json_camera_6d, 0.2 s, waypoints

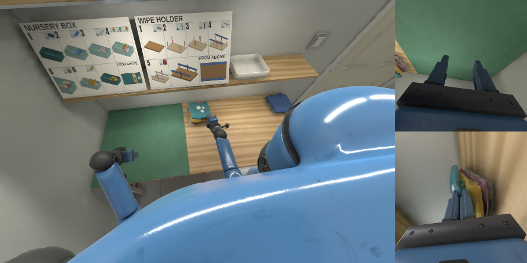R 79 -109 940, -25 -60 76, 9 76 64, 7. L -352 126 692, -7 10 99, -99 13 -8, 52. Base. Camera 856, 0 -49 -87
{"right": {"position": [0.079, -0.109, 0.940], "rotation": [0.965, -0.229, 0.132, 0.094, 0.764, 0.638], "gripper": 0.007}, "left": {"position": [-0.352, 0.126, 0.692], "rotation": [0.140, 0.986, -0.088, -0.988, 0.133, -0.079], "gripper": 0.052}, "base": [0.000, 0.000, 0.000]}

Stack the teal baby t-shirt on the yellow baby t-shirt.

{"right": {"position": [0.077, -0.107, 0.944], "rotation": [0.969, -0.217, 0.118, 0.096, 0.771, 0.630], "gripper": 0.006}, "left": {"position": [-0.352, 0.126, 0.692], "rotation": [0.140, 0.986, -0.088, -0.988, 0.133, -0.079], "gripper": 0.052}, "base": [0.000, 0.000, -0.001]}
